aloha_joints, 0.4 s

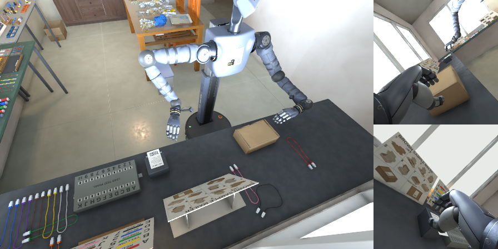R joints 22 99 -81 123 -43 -65 134, 397 -528 143, 54 -35 -77, 74 -25 63, 26, tips 15 27 124, 21 67 125, 4 68 125, -12 68 121, -27 70 110. L joints 25 33 -18 74 113 -84 -86, 506 176 112, 1 -64 -77, -2 77 -64, 39, tips 15 -20 125, 21 -74 125, 4 -74 125, -12 -75 122, -28 -77 109. Torso joints 728. Base. Camera 929 -693 1012, -55 25 -80, 39 92 2
[0.442, 0.575, -0.319, 1.284, 1.975, -1.464, -1.507, 0.40, 0.015, -0.020, 0.125, 0.021, -0.074, 0.125, 0.004, -0.074, 0.125, -0.012, -0.075, 0.122, -0.028, -0.077, 0.109, 0.383, 1.730, -1.410, 2.141, -0.746, -1.140, 2.342, 0.27, 0.015, 0.027, 0.124, 0.021, 0.067, 0.125, 0.004, 0.068, 0.125, -0.012, 0.068, 0.121, -0.027, 0.070, 0.110, 0.728, 0.000, 0.000, 0.000]

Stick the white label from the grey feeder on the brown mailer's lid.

[0.442, 0.575, -0.319, 1.284, 1.974, -1.464, -1.507, 0.40, 0.015, -0.020, 0.125, 0.021, -0.074, 0.125, 0.004, -0.073, 0.125, -0.012, -0.075, 0.122, -0.028, -0.077, 0.109, 0.321, 1.752, -1.529, 1.920, -0.916, -1.243, 2.670, 0.27, 0.015, 0.027, 0.124, 0.021, 0.067, 0.125, 0.004, 0.068, 0.125, -0.012, 0.068, 0.121, -0.027, 0.070, 0.110, 0.728, 0.000, 0.000, 0.000]
